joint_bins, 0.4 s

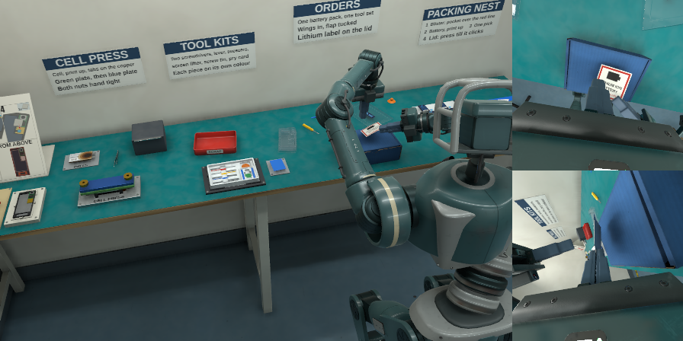R joints 104 42 -112 113 -141 9 -32, 513 9 124, 47 81 -34, -16 -31 -94, 0. L joints 118 9 -113 57 -59 91 44, 560 69 163, 1 1 -100, 1 -100 -1, 0. Torso joints 245. Base. Camera -744 653 1119, 75 -11 -65, -19 -98 -5

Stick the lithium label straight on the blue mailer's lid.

128 128 128 127 128 127 128 1 125 129 127 131 126 124 129 0 128 128 128 128
